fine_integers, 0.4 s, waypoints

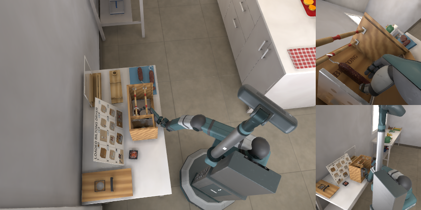R 4 734 871, -63 78 8, 78 63 3, 28, tips 15 25 124, 21 68 125, 4 68 125. Base. Camera -460 330 2426, 35 20 -92, 51 -86 1
417,73390,87126,-6454,-13949,-7370,2822,1500,2508,12432,2101,6838,12532,359,6823,12497,0,0,0

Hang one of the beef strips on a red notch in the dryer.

8467,64043,87235,-7380,-13615,-8228,2812,1519,2518,12433,2099,6829,12533,360,6897,12505,-25,0,1
